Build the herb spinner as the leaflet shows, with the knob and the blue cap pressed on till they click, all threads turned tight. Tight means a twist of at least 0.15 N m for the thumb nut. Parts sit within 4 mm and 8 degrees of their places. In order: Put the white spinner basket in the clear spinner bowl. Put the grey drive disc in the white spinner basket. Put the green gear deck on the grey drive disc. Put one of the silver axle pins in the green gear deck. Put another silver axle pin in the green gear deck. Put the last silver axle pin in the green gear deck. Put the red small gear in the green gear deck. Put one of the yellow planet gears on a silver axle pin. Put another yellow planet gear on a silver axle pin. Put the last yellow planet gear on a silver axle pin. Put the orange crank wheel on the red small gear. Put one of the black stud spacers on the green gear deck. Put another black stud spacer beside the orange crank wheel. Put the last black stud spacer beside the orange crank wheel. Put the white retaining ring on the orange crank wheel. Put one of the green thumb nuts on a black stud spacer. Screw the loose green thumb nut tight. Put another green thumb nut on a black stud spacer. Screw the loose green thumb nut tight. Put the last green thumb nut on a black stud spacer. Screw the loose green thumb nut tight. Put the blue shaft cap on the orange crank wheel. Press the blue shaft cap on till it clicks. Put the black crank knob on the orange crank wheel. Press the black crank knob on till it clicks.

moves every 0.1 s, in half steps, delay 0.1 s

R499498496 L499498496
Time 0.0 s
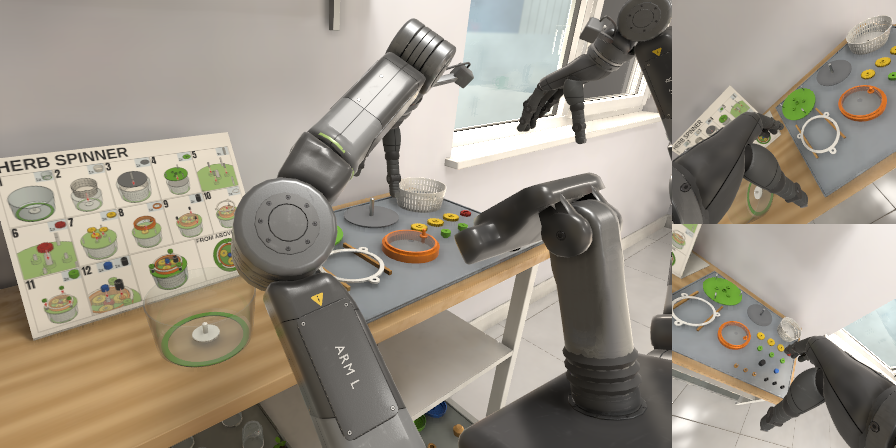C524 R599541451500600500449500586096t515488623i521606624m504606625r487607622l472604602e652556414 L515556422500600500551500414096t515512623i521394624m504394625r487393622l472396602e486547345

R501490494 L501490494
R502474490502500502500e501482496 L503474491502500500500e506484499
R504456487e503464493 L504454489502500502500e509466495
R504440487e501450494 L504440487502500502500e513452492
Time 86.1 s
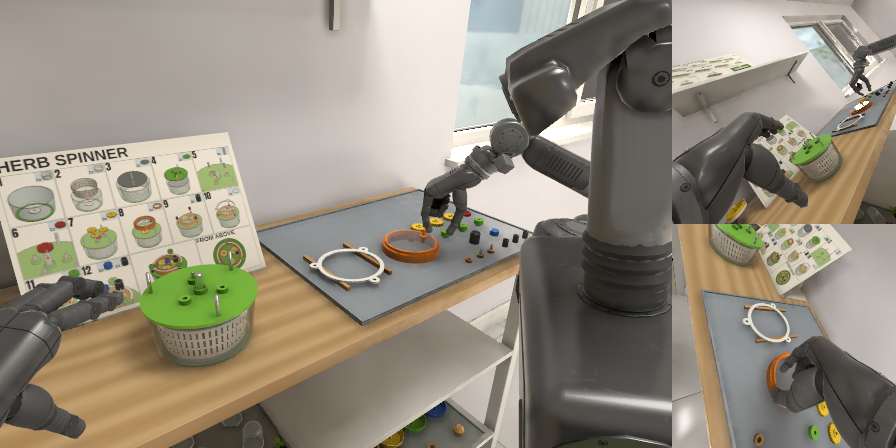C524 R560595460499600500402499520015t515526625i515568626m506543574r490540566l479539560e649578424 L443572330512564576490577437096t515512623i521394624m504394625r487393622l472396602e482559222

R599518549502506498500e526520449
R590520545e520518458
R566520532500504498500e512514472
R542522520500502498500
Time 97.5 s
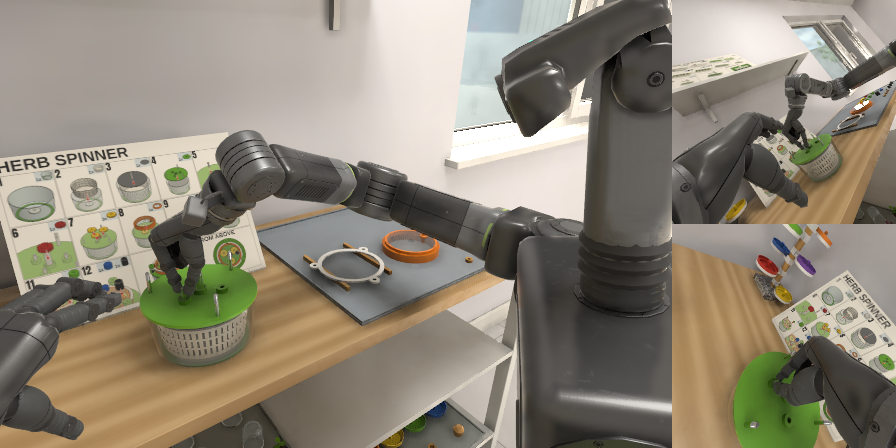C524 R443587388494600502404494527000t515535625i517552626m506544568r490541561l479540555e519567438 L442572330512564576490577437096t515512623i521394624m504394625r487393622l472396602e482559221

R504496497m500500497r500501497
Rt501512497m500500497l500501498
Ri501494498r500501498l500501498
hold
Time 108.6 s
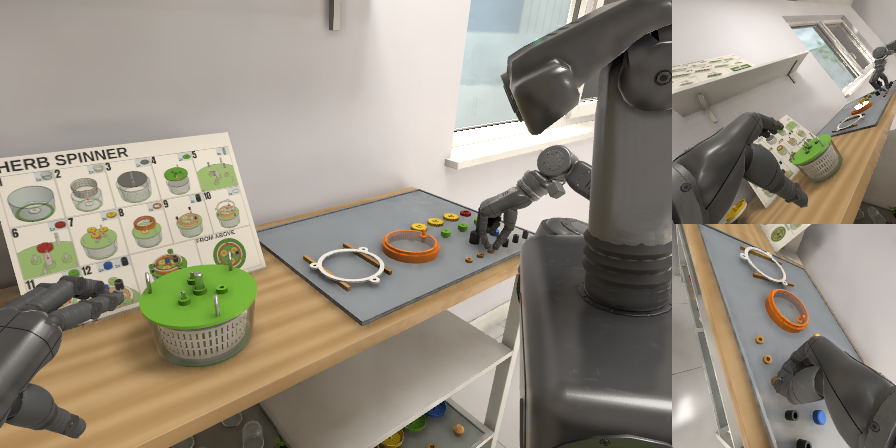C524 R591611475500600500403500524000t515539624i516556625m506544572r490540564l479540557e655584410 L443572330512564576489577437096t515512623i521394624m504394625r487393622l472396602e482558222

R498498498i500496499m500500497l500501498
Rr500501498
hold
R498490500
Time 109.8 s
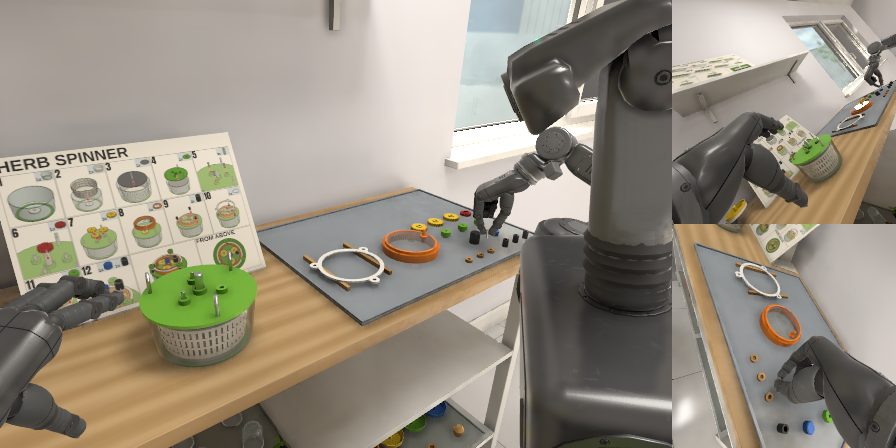C524 R585600471500600500404500527000t515539624i516556625m507544569r490541561l479541555e655579412 L443572330512564576489577437096t515512623i521394624m504394625r487393622l472396602e482558222

R402480442500514500500
R400480443500514500500
R400480441500514502500
R400478441498514502500e463468564
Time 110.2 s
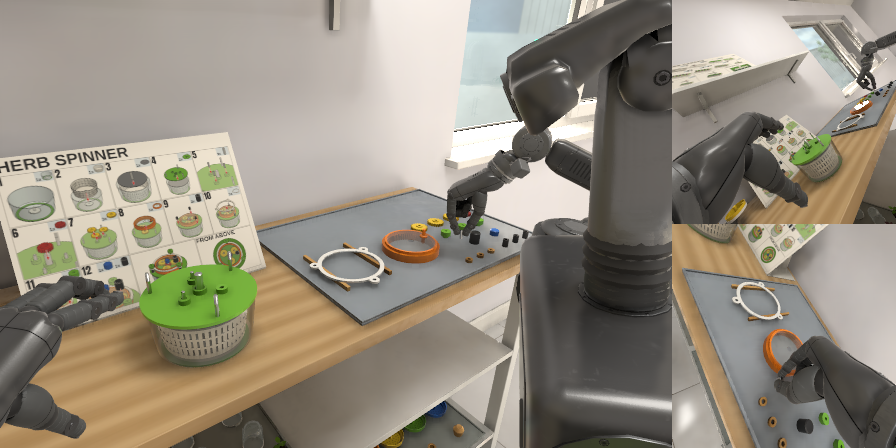C524 R566596460501600500407501536000t515539624i516556625m507544569r490541561l479541555e652573418 L443572330512564576490577437096t515512623i521394624m504394625r487393622l472396602e482559222

R400478441498514502500e448470579
R400480443498514500500e429470592
R402480442500514500500e410474599
R402480442500514500500e387486607
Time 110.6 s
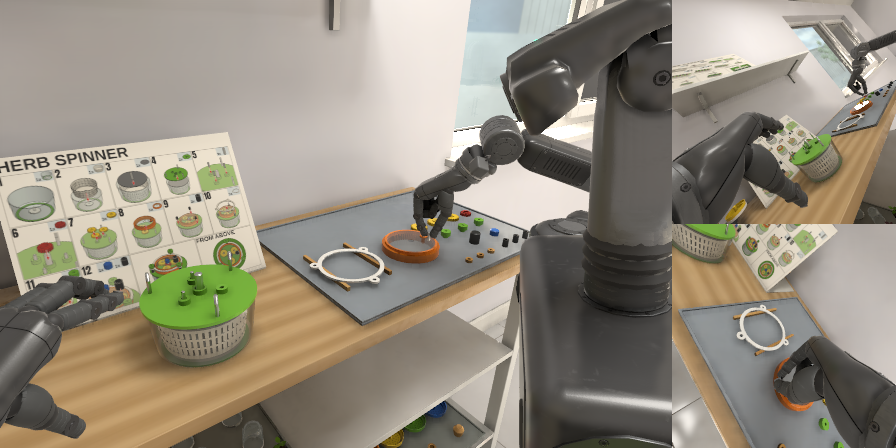C524 R545592448500600500410500544000t515539624i516556625m507544569r490541561l479541555e642566434 L443572330512564576489577437096t515512623i521394624m504394625r487393622l472396602e482559222

R402478442500514502500e357504609
R402478442498514502500
R402478440498514500500
R402480440498514500500
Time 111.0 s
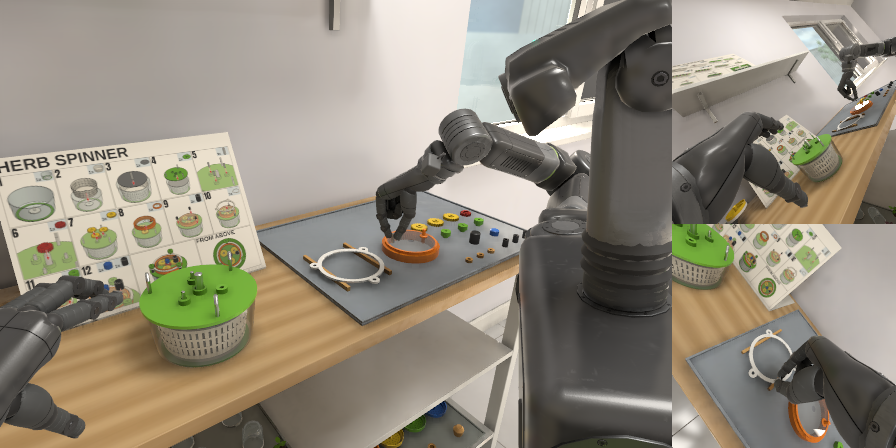C524 R523587436500600500416500554000t515539624i516556625m507544569r490541561l479541555e603568460 L443572330512564576490577436096t515512623i521394624m504394625r487393622l472396602e482559222

R399480439500512500500e286524529
R401478438500512500500e316490502
R403478438502512500500e348460485
R405478438502514500500e366444472
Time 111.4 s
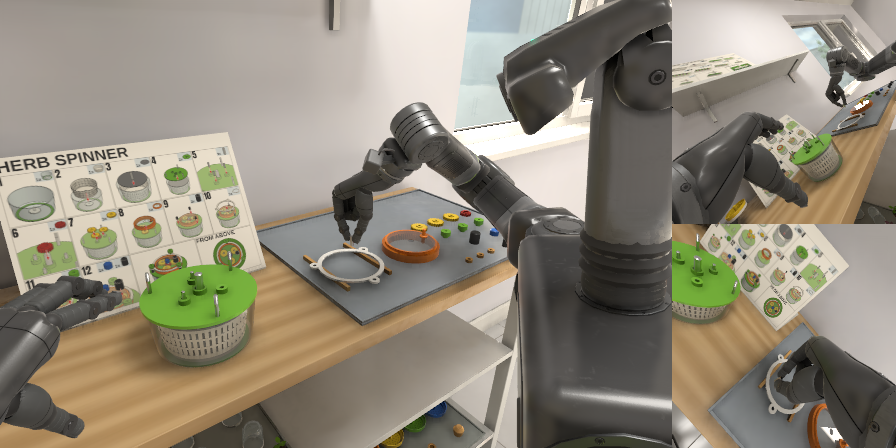C524 R505584426500600499420501560000t515539624i516556625m507544569r490541561l479541555e573571464 L442572330512564576490576436096t515512623i521394624m504394625r487393622l472396602e482558222

R403480438500514502500e387432463
R404482440500514502500e402426455
R404484440500512502500e413422447
R404486440500512502500e420422440
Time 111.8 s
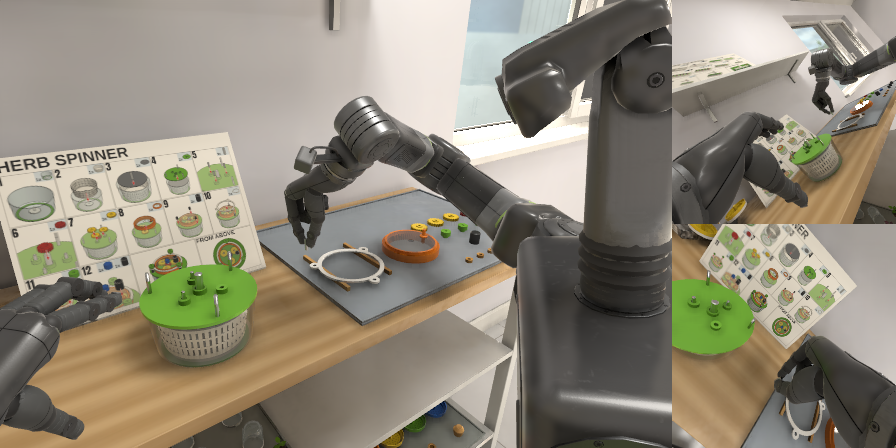C524 R486580414500600500426500568000t515539624i516556625m507544569r490541561l479541555e549558457 L442572330512564576490577436096t515512623i521394624m504394625r487393622l472396602e482559221

R404492442500512500500e429424432
R408496445498512502500e436428427
R420502452498512502500e444444430
R438506463498508502500e457470448
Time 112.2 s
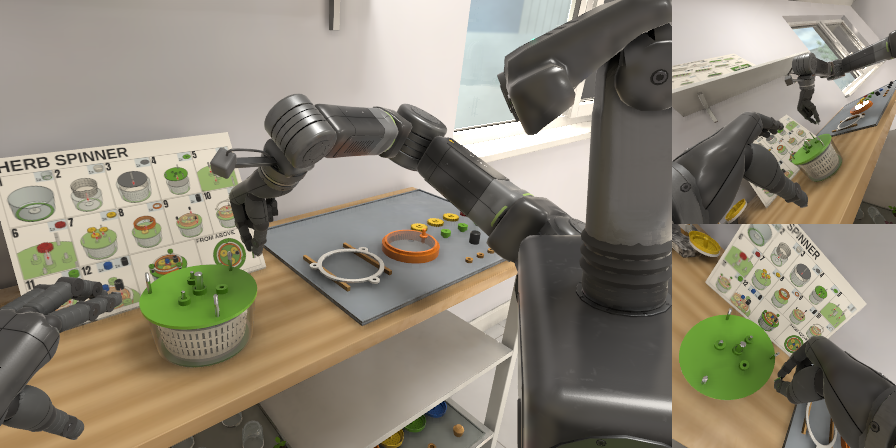C524 R466579402501600501433500574000t515539624i516556625m507544569r490541561l479541555e533542443 L442573330512564576490577437096t515512623i521394624m504394625r487393622l472396602e482559221

R462514476498504500500
R482518489
R493520497500502502500
R498522498
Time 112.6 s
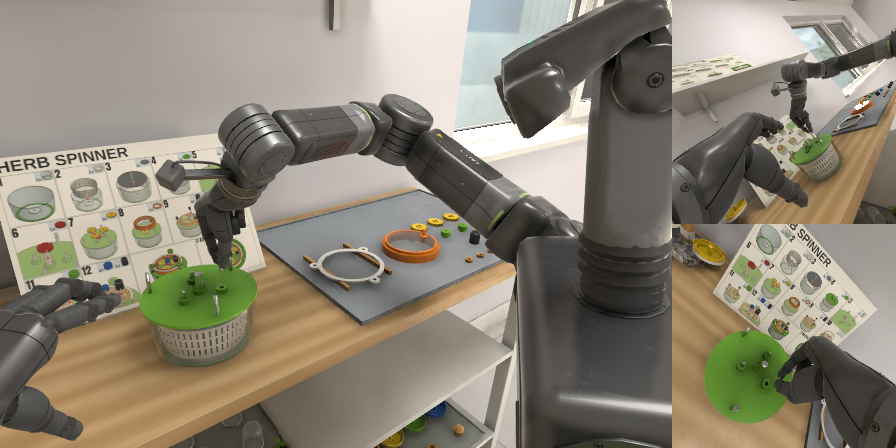C524 R456582396500600500436500577000t515539624i516556625m507544569r490541561l479541555e526539435 L442572330512564576490577437096t515512623i521394624m504394625r487393622l472396602e482559221

R500520498
R502514500
hold
hold
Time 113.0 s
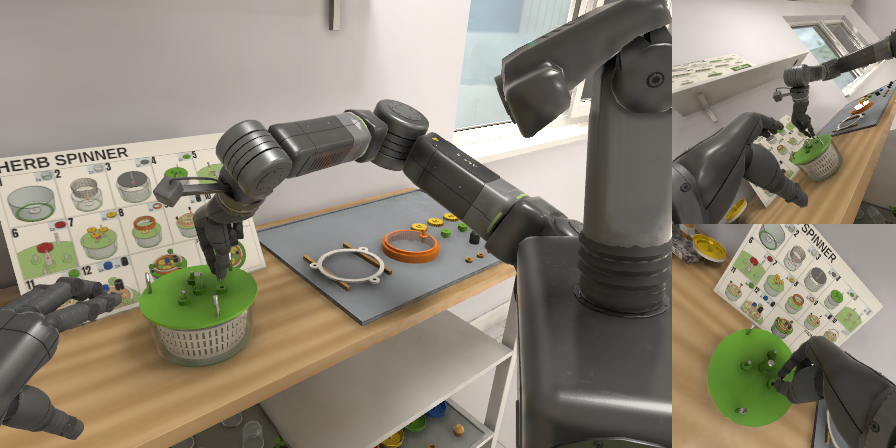C524 R455586396500600500436500577000t515539624i516556625m507544569r490541561l479541555e525541435 L442572330512564576490577437096t515512623i521394624m504394625r487393622l472396602e482559221

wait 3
R504498501
R507498503
hold
hold
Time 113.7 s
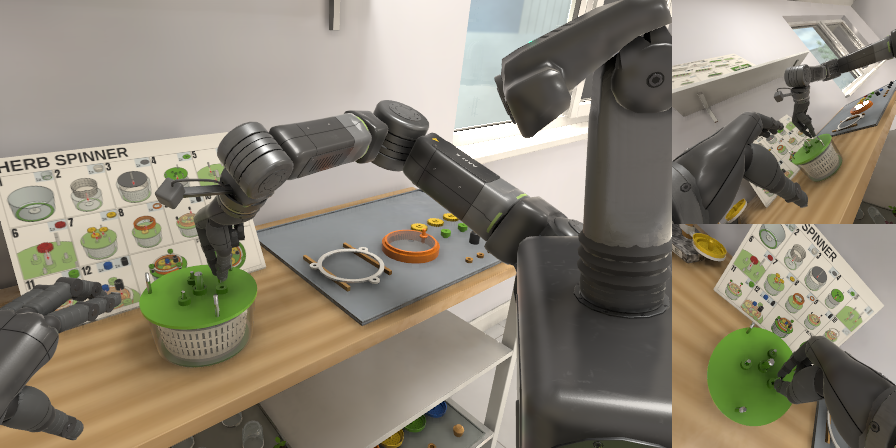C524 R456586396500600500436500577000t515539624i516556625m507544569r490541561l479541555e525541436 L442572330512564576490577437096t515512623i521394624m504394625r487393622l472396602e482559221

hold
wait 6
R504502499505500503500
R506506497507500509500
R506508497507500507500
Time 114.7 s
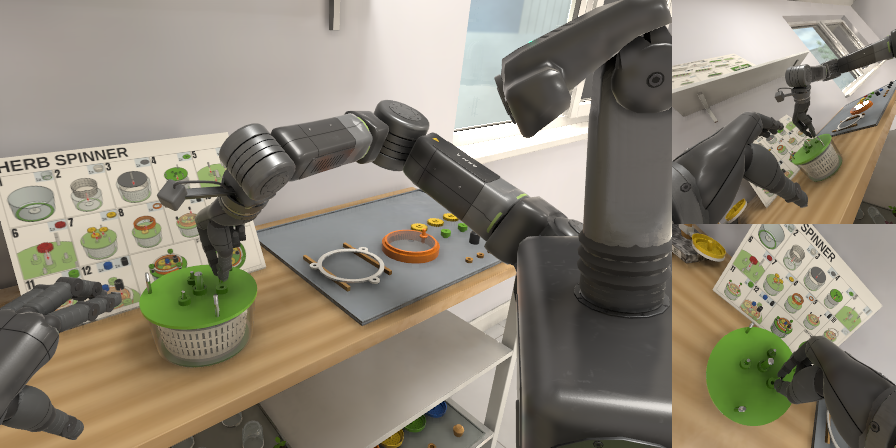C524 R456586396499600502436497577000t515539624i516556625m507544569r490541561l479541555e525541436 L442572330512564576490577437096t515512623i521394624m504394625r487393622l472396602e482559221

R504508499
R502506502
R502506502
hold
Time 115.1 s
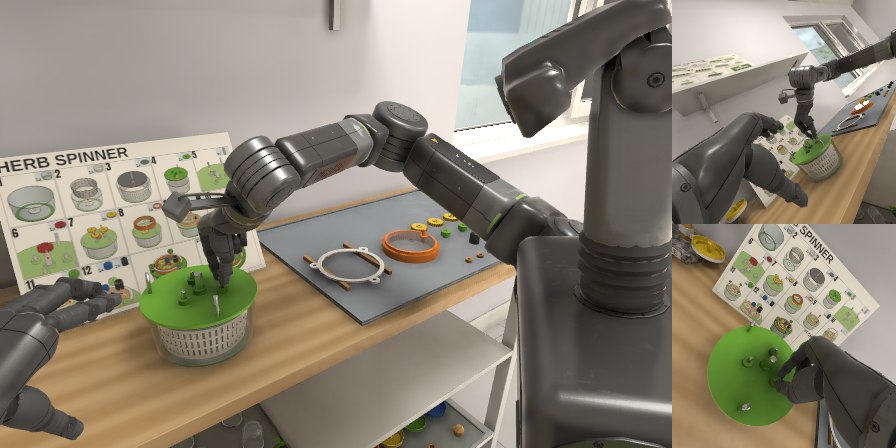C524 R456588396496600505437494577000t515539624i516556625m507544569r490541561l479541555e525541436 L442572330512564576490577437096t515512623i521394624m504394625r487393622l472396602e482559221

R502502502
R502500502
R502502502
R502502500
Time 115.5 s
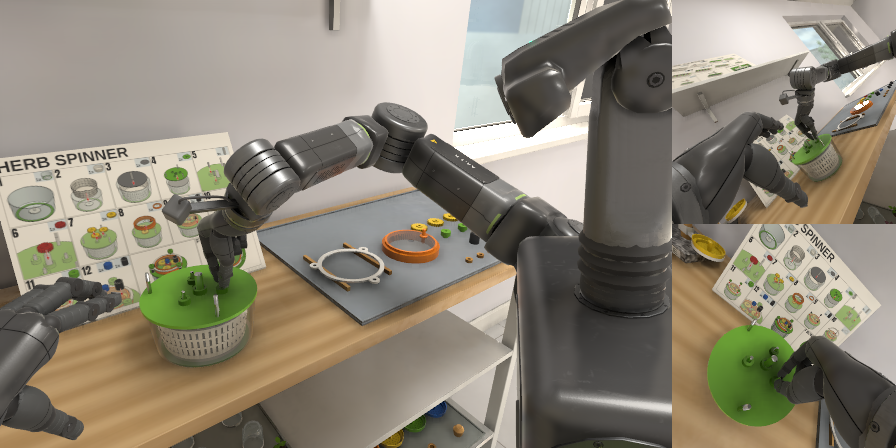C524 R456589396496600505437494577000t515539624i516556625m507544569r490541561l479541555e525542436 L442572330512564576490577437096t515512623i521394624m504394625r487393622l472396602e482559221

R502504500
R502504500
R504506501
hold
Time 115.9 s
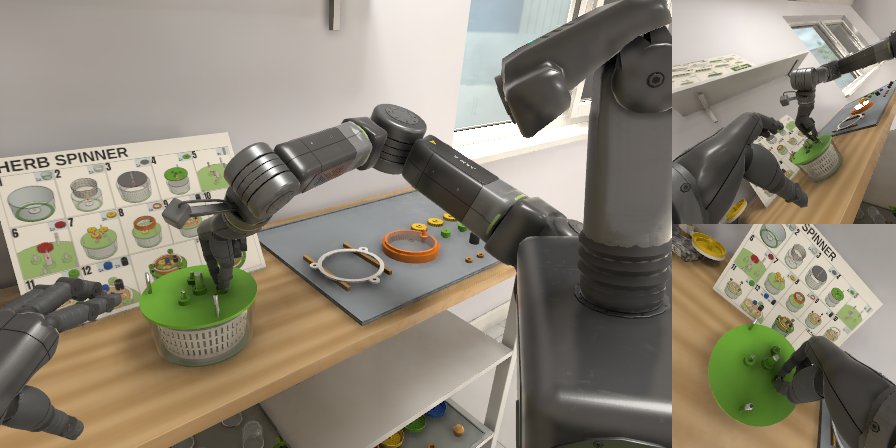C524 R456590396496600505437494577000t515539624i516556625m507544569r490541561l479541555e524542436 L442572330512564576490577437096t515512623i521394624m504394625r487393622l472396602e482559221

R502498502
hold
hold
hold
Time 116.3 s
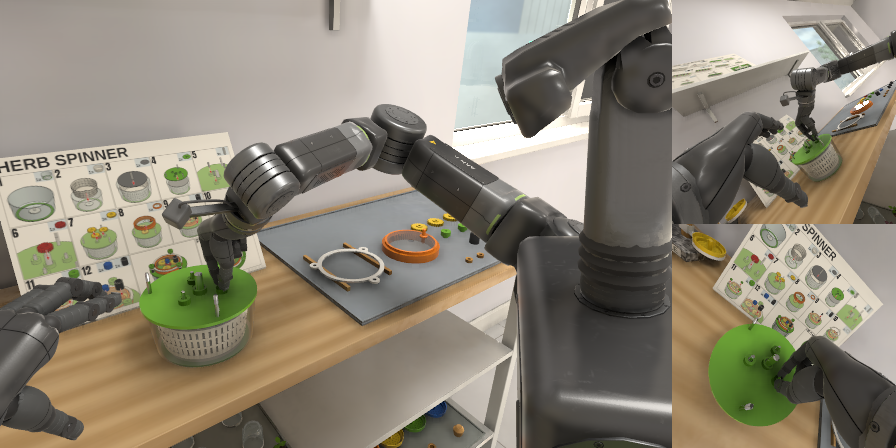C524 R456590396496600504437494577000t515539624i516556625m507544569r490541561l479541555e524542436 L442572330512564576490577437096t515512623i521394624m504394625r487393622l472396602e482559221

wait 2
Rt500503499
R502496502t500501500i500498500
Rt500499500i500501500
Rt500499500i500501500
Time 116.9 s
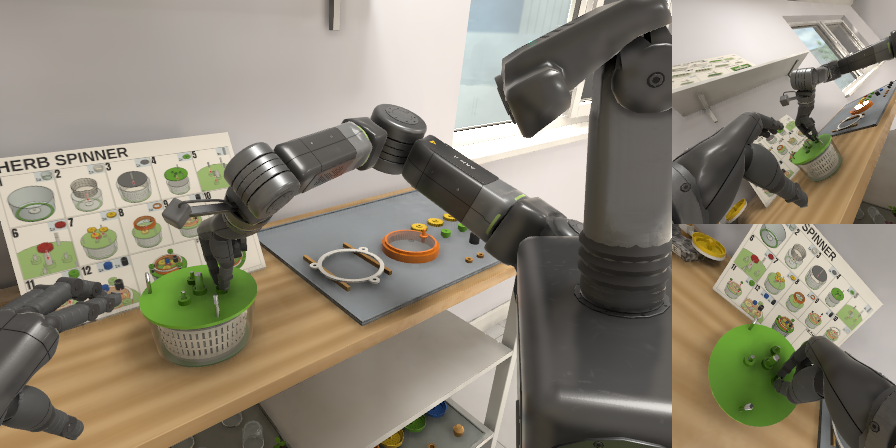C524 R456590396496600504437494577000t515538625i516557626m507544569r490541561l479541555e524542436 L442572330512564576490577437096t515512623i521394624m504394625r487393622l472396602e482559221

Rt500498500i500502500
R504496501t500498500i499503500
R504494501t500494500i499505500m500500501r500500501
R502492502m500500502r500500502l500500502
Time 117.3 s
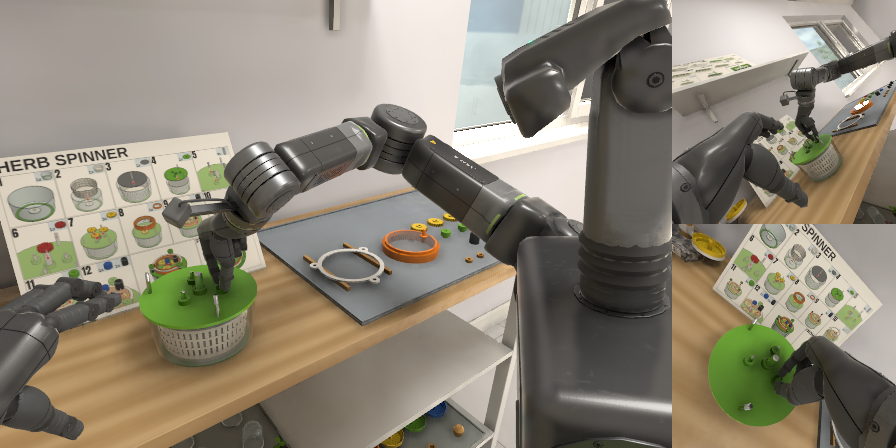C524 R456589396496600505437494577000t515536625i516559626m507544569r490541561l479541555e524542436 L442572330512564576490577437096t515512623i521394624m504394625r487393622l472396602e482559221

R502486502i500502500m500499503
R502478500m500499503r500500502
R504466499m500500502r500500502l500500502
R504458501m500501502
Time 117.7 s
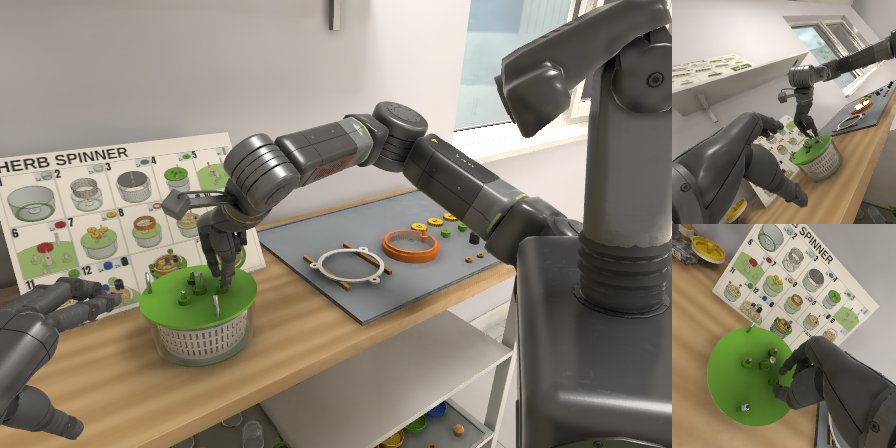C524 R456585395496600504436494577006t515532624i516562626m507543572r490541564l478540557e525541435 L442572330512564576490577437096t515512623i521394624m504394625r487393622l472396602e482559221

R502462502r500500502
R502470502r500499501l500499501
R502484502r500499501
Rl501499501
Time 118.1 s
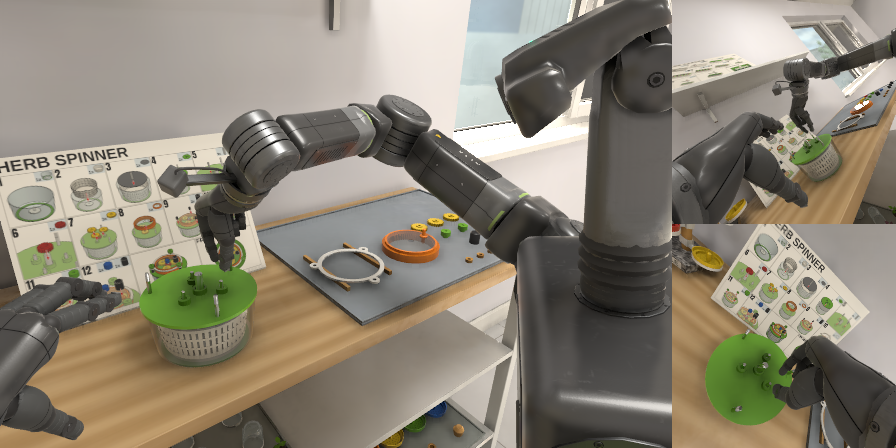C524 R456580396496600504437494577006t515532625i516562626m507544574r490540566l478540559e526538435 L442572330512564576490577437096t515512623i521394624m504394625r487393622l472396602e482559221

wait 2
Rt500498500i499502500
Rt500490502i499513502
Rt500475502i499528501
Rt501464499i500536498
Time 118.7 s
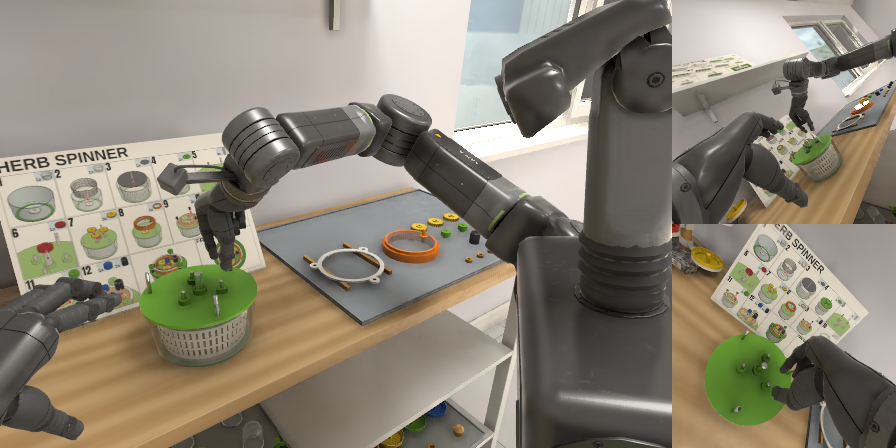C524 R456580396496600505437494577017t514525626i515571627m507544574r490540566l479539560e526538435 L442572330512564576490577437096t515512623i521394624m504394625r487393622l472396602e482559221

Rt501468496i501529496
hold
hold
hold
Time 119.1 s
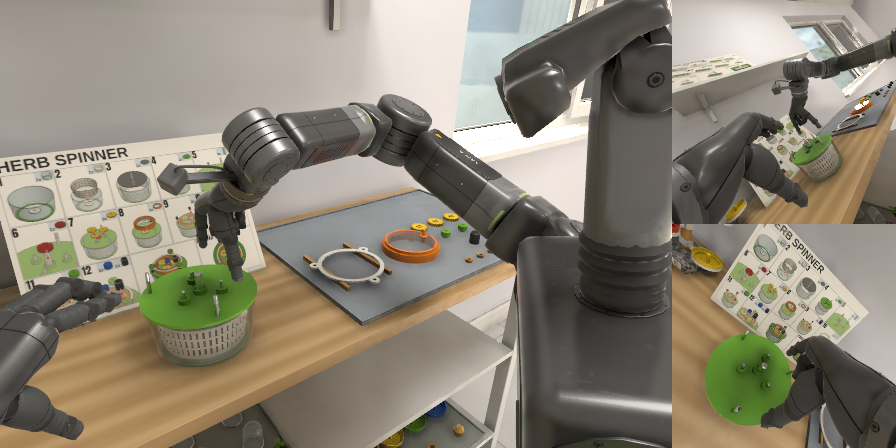C524 R456580396496600505437494577070t515489623i515605624m507544574r490540566l479539560e526538435 L442572330512564576490577437096t515512623i521394624m504394625r487393622l472396602e482559221

hold
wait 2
R507494505t500512502i500489502
R515492516t500516501i500483500
R537492545t500517495i500485496
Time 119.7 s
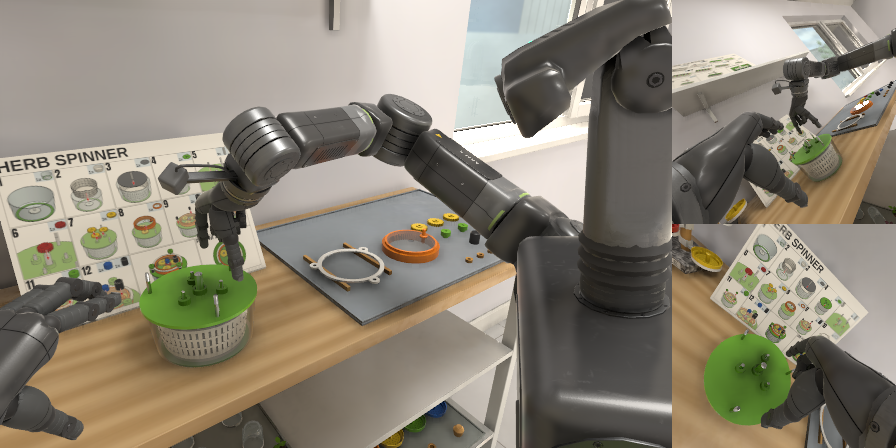C524 R457579397496600505437494577056t515498624i515594625m507544574r490540566l479539560e527538436 L442572330512564576490577437096t515512623i521394624m504394625r487393622l472396602e482559221

R562496573t500513488i500488489e568508562
R577498589t500511484i500489484e590510573
R581500593t501510488i501490488
R579504591498498498500t499502497i499500499
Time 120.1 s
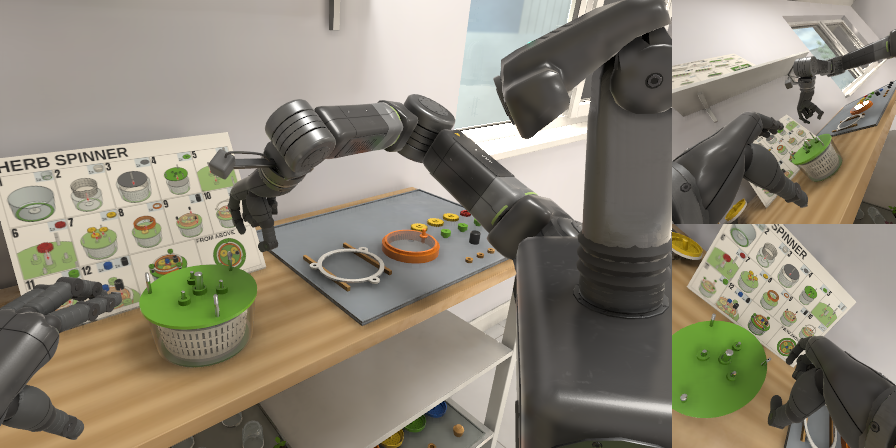C524 R471579413496600504437494577030t516515609i516577609m507544574r490540566l479539560e543541449 L442572330512564576490577437096t515512623i521394624m504394625r487393622l472396602e482559221

R577506591t500502499i500501501m500500498r500500498l500500498
R577510591t500502498i500498498m500500501r499500500l500499500
R577514591i501497497l500500501e607542540
R579516589500500498500t501503499i501498498r500500501l500500501e612542531
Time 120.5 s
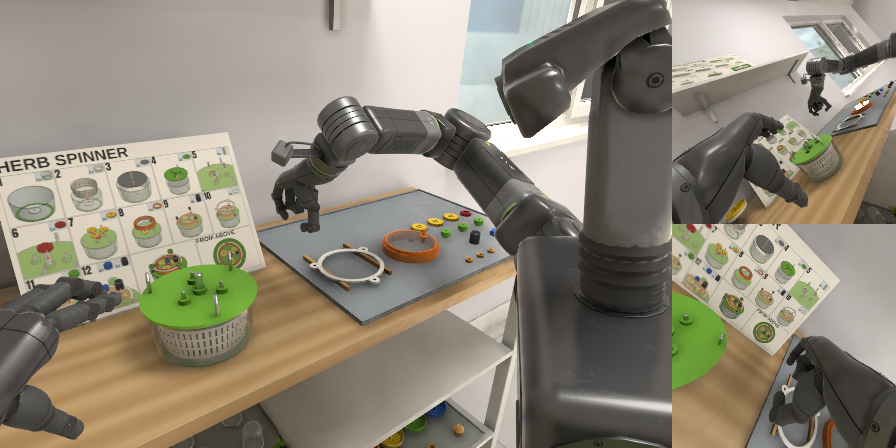C524 R486581431496600503436495577026t516518606i516576608m507544574r490540566l479539559e565549459 L442572330512564576490577437096t515512623i521394624m504394625r487393622l472396602e482559221

R582516586t500501500i500499499
R582516582t500501500i500497499m500500498r500500499l500500499
R582516584i500498500m500500499r500501500l501500500
R584518584500500498500t500501500
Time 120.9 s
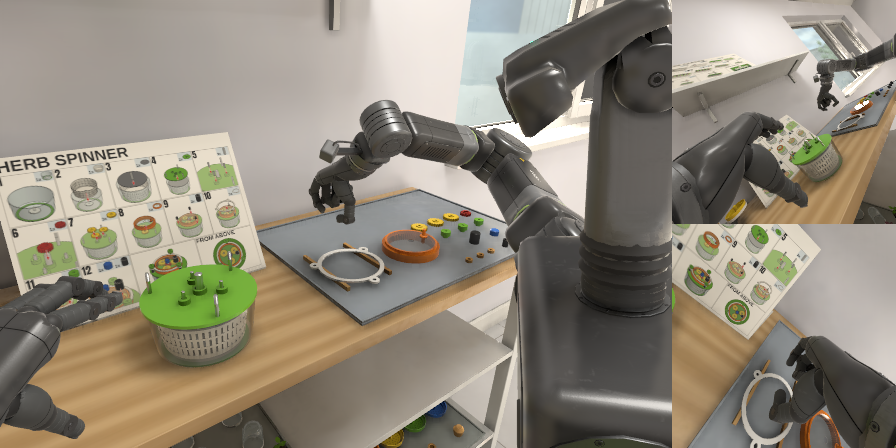C524 R502585448497600503436496576024t516520606i517573607m507544573r490540565l479539559e588561463 L442572330512564576490577437096t515512623i521394624m504394625r487393622l472396602e482559221

R585518580t500502500i500498500m500500498r500500498l500500498
R587518579t500499500i500499500m500500501r500499500l499500500
R587516578500500500500t500501500i500498500m500500499r500500499l500500499
R587516578t501500500i500501500m500500502r500500501l500500501
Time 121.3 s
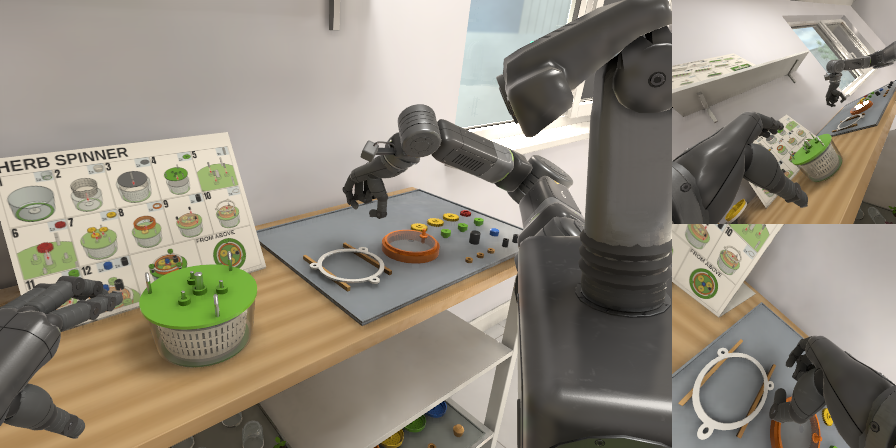C524 R517588463498600502435497576022t516521606i517572607m507544573r490540565l478539559e604570460 L442572330512564576490577437096t515512623i521394624m504394625r487393622l472396602e482559222

R587516579500500498500e575556462
R585516580r500500501e561554464
R585518578
R587518578
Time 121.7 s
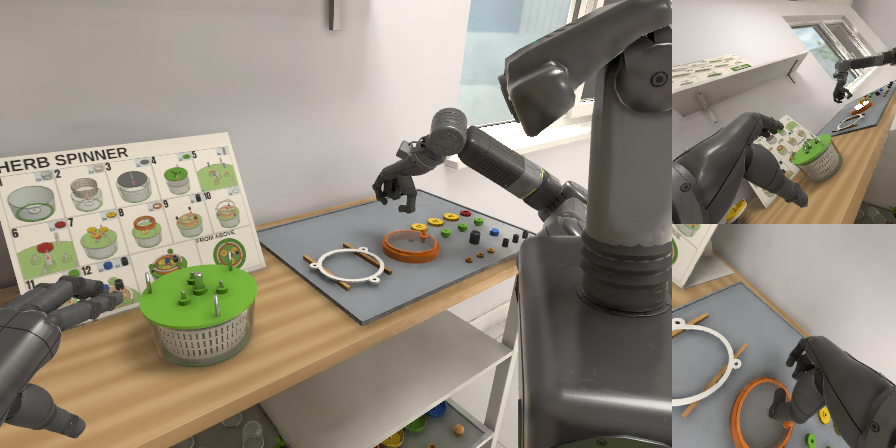C524 R537593481498600502435498576022t517521606i517573607m507544575r490540566l478539559e622583451 L443573330512564576490577436096t515512623i521394624m504394625r487393622l472396602e482559222

R585516578500500500500
R587516579e530526471
R585518578500498498500e523526476
R585518578e517518481
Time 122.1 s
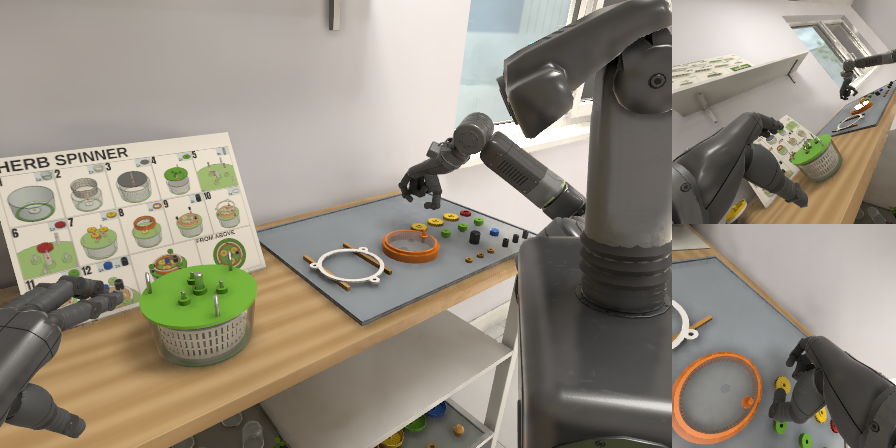C524 R552596495498600501435498576022t517521606i517573607m507544575r490540566l478539559e628587445 L443572330512564576490577437096t515512623i521394624m504394625r487393622l472396602e482559221

R585518578e512514486
R585514578e505508493
R587516579500500498500e502502498
R587518579e498496502
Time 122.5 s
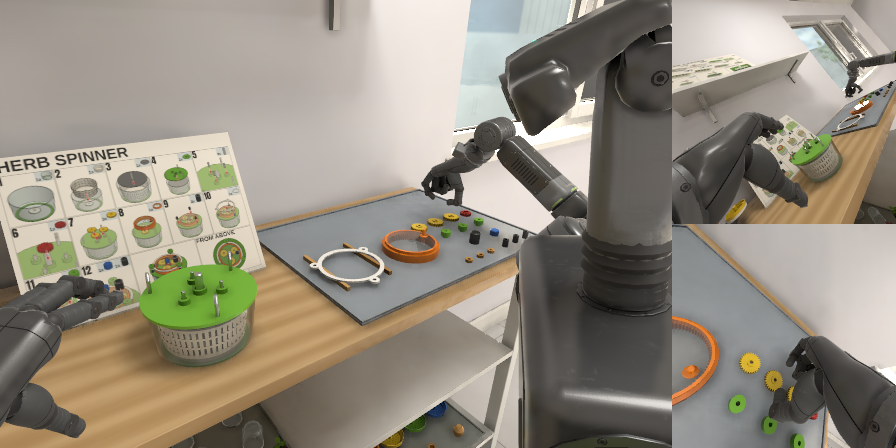C524 R572600513499600500435499576022t517521606i517573607m507544575r490540566l478539559e631591442 L443572330512564576490577437096t515512623i521394624m504394625r487393622l472396602e482559222

R583516576e493494507
R580516574
R576518569
R557518552
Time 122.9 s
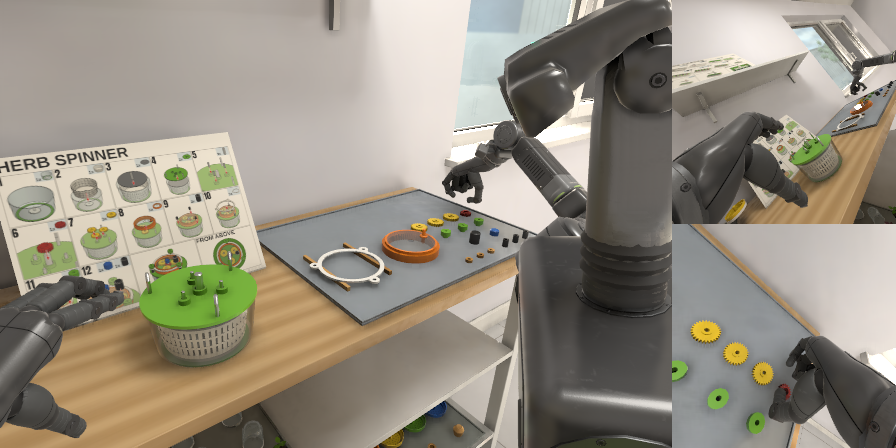C524 R587604526499600500435500576022t517521606i517573607m507544575r490540566l478539559e629589444 L443572330512564576490577436096t515512623i521394624m504394625r487393622l472396602e482559222

R536520533
R515518516
R507518505
R502516500
